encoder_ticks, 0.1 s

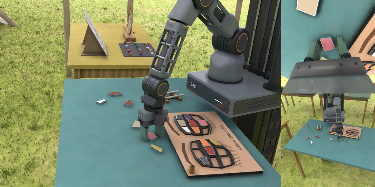R joints -15 47 110 -1 22 103, 462 110 818, 0 0 -100, -100 -5 0, 50. Torso joints 551. Base. Camera 1001 1039 1441, -42 -81 -40, -90 44 5
1873,2581,3305,2042,2304,3222,50,551,0,0,2048

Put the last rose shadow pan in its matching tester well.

1873,2581,3304,2043,2305,3221,10,551,0,0,2048
